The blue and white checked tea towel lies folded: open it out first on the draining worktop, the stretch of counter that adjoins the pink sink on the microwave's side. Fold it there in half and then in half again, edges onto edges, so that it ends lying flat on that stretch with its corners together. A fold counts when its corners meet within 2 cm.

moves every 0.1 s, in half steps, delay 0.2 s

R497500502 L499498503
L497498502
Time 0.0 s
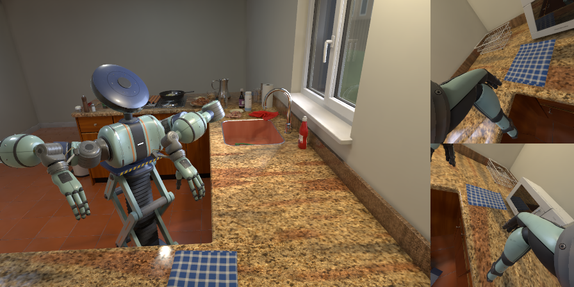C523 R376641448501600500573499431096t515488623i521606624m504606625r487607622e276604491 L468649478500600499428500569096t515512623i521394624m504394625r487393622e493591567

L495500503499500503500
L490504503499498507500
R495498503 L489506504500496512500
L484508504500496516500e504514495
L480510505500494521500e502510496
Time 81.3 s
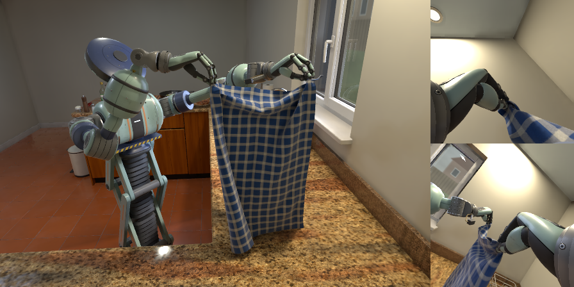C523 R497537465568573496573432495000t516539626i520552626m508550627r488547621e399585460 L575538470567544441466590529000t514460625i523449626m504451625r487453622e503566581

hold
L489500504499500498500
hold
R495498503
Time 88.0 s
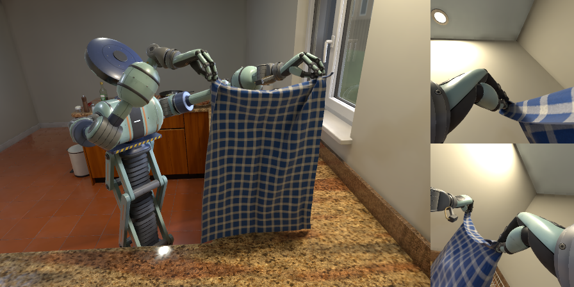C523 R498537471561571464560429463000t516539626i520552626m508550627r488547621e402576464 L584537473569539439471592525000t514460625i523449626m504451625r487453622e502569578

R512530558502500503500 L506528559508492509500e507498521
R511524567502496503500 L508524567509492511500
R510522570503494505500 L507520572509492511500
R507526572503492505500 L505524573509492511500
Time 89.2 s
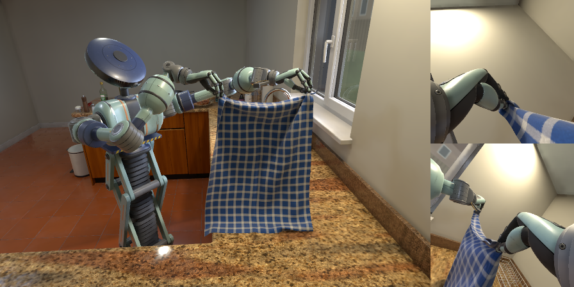C523 R504558510560576476571435471000t516539626i520552626m508550627r488547621e416584476 L589558512567562459447578532000t514460625i523449626m504451625r487453622e511572615

R495536544500484500500 L495532544505496509500
R496520525 L496518525503498505500
hold
L497500502
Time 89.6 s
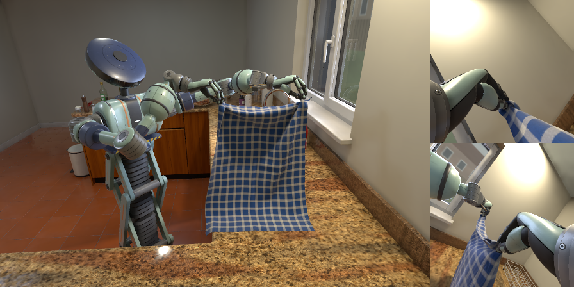C523 R503568523563577485574436481000t516539626i520552626m508551627r488547621e418592477 L589568525563569465439572533000t514460625i523449626m504451625r487453622e511574626

R497498502500498500500
hold
hold
hold
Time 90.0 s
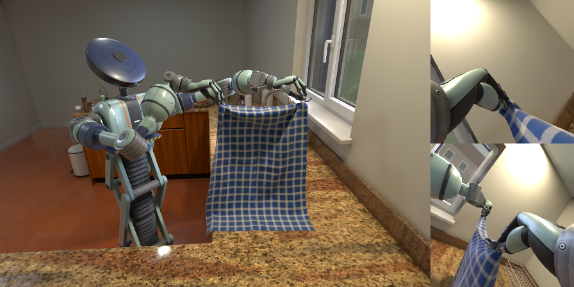C523 R503569523563577485574436482000t516539626i520552626m508551627r488547621e418593477 L589569525563569465439572533000t514460625i523449626m504451625r487453622e511575627

hold
R498498501
hold
hold
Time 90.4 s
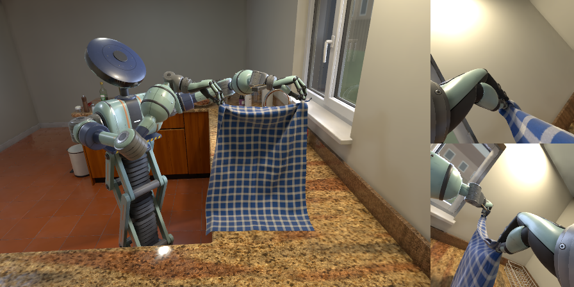C523 R503569523563577485574436482000t516539626i520552626m508551627r488547621e418593477 L589569525563569465439572533000t514460625i523449626m504451625r487453622e511575627

R497498502
hold
hold
hold
hold
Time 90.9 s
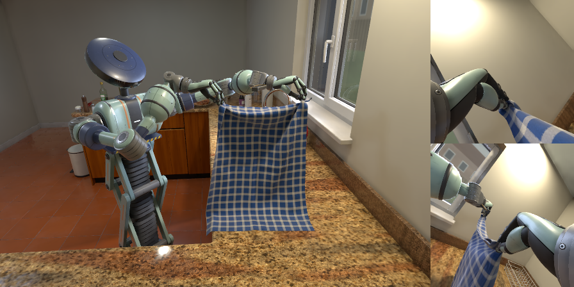C523 R503569523563577485574436482000t516539626i520552626m508551627r488547621e418593477 L589569525563569465439572533000t514460625i523449626m504451625r487453622e511575627

hold
hold
hold
hold
hold
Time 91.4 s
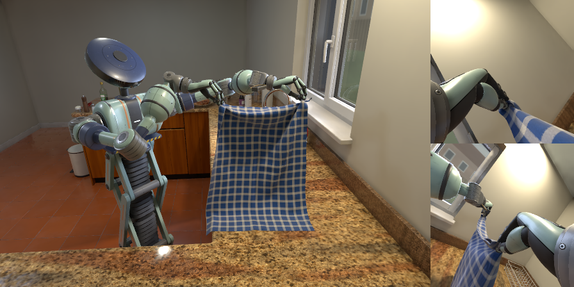C523 R503569523563577485574436482000t516539626i520552626m508551627r488547621e418593477 L589569525563569465439572533000t514460625i523449626m504451625r487453622e511575627

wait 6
R497522527499494498500 L497520527502496503500
R497548552499488498500e501534497 L499544551505494509500
R500562569499484498500e494526490 L501562571505492513500
R500570576500480496500e494536494 L501568578505492513500
R498574577500478496500e498552501 L501572578505490513500
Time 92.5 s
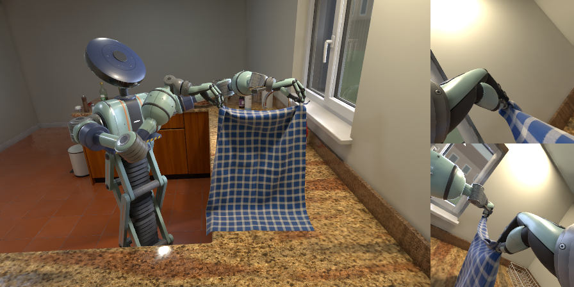C523 R503574528564576488574435485000t516539626i520552626m508551627r488547621e418596477 L589574530562572468436570533000t514460625i523449626m504451626r487453622e510577631

R497574575501478497500e497534499 L501570575506490515500
R499574574501480497500e496514498 L501570575506492515500
R499576572501480497500e497498495 L502574577506492515500
R499572574500480496500e499480498 L501570578505490513500e496524516
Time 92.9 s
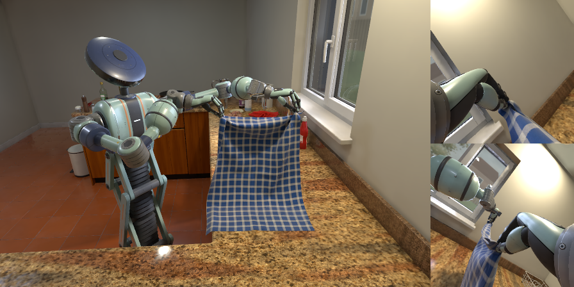C523 R504588543567574497574433496000t516539626i520552626m508551627r488547621e419601478 L590588545557578474428562531000t514460625i523449626m504451626r487453622e508582643

R498578573500482496500e505486504 L499578579506490515500
R497566571501482495500e508510514 L498562573505492513500e495514515
R493578568501484495500e510554517 L494574570505494513500e495514515
R492570567502484492500e507566521 L496566566502494512500e495506512
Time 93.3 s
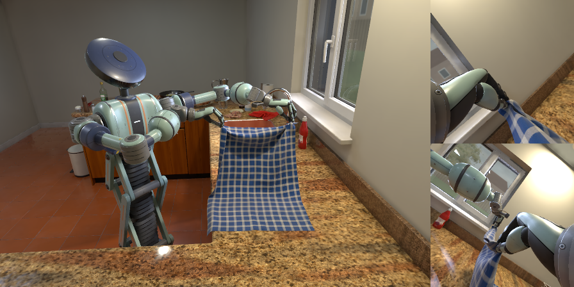C523 R504605559569572507572430507000t516539626i520552626m508551627r488547621e421598480 L590605561550585482420553528000t514459625i523449626m504451626r487453622e504589654

R490580568501484495500e503578521 L495574567503494514500
R492576567501486493500e495606531 L493570568505494513500
R491578569502486492500e481636539 L493572568505494513500
R489576570504486491500e467642547 L493570568502494512500
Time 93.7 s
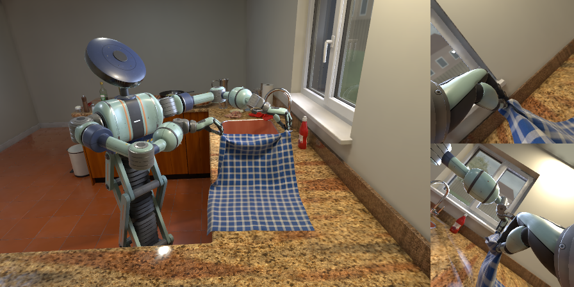C523 R503623576571568517566426515000t516539626i520552626m508551627r488547621e424611487 L590623578540591487413543525000t514459625i523449626m504451626r487453622e499593662

R488576567502486492500e458630552 L493572568502494512500
R488576567502486492500e453612555 L492570567502494512500
R490578568504486491500e451596556 L492572567503494514500
R490576568504486491500e452578557 L493572568503494514500
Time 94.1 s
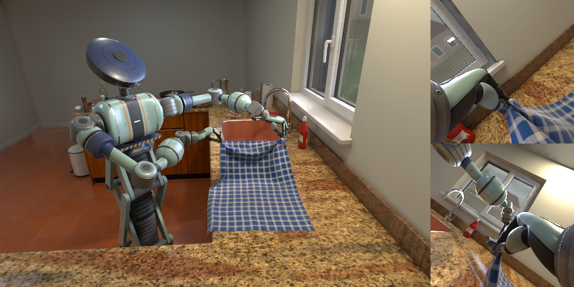C523 R502639591573563526560422520000t516539626i520552626m508551627r488547621e418640499 L588640593532594491408533522000t514459625i523449626m504451626r487453622e494597669

R490574563502486492500e451570560 L494570566502494512500
R491562553503488494500e452558557 L495562556503494510500
R491552544504492495500 L493556548503496510500
R493542536502492496500 L493546541503498510500
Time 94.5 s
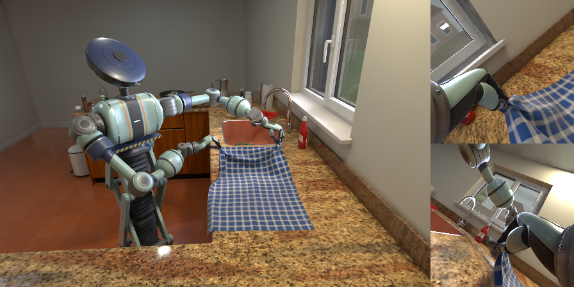C523 R501654604574558533553418523000t515539626i520552626m508551627r488547621e407659514 L587654606523597494405524519000t514459625i523449626m504451626r487453622e490599673

R494540529501492495500 L493546536502498508500
R494538526502494496500e480518530 L495548535500498509500
R494538529502494496500e484514532 L493548536500498509500
R494536529502494496500e485510534 L495546535502498508500
